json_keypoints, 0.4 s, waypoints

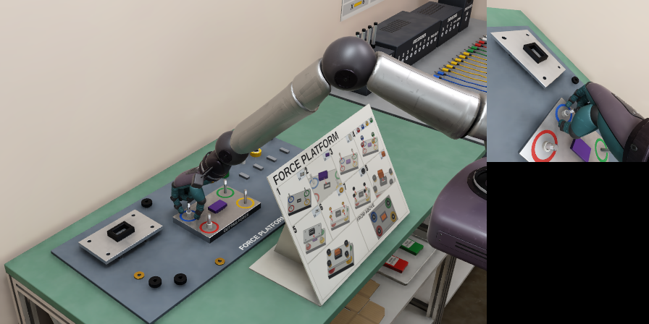R 695 240 42, 0 0 -100, 99 17 0, 17, tips 15 25 124, 15 70 125, 6 44 68, -10 40 61, -22 40 55. Base. Camera -165 1119 951, 52 -67 -53, -78 -62 1
{"arm": {"points": [694.5, 240.2, 161.6, 676.2, 236.8, 41.6, 713.1, 243.0, 41.6], "thumb": [14.6, 24.7, 124.2], "index": [15.0, 70.0, 125.0], "middle": [6.5, 44.3, 67.6], "ring": [-9.6, 40.3, 61.3], "little": [-21.8, 40.0, 54.6]}, "base": [0.0, 0.0, 0.000]}

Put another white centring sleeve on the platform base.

{"arm": {"points": [697.6, 226.9, 201.6, 685.2, 225.0, 81.6, 709.9, 228.1, 81.5], "thumb": [15.3, 36.5, 122.2], "index": [16.1, 62.0, 123.4], "middle": [6.5, 43.5, 70.4], "ring": [-10.6, 40.3, 63.0], "little": [-21.2, 39.7, 56.9]}}
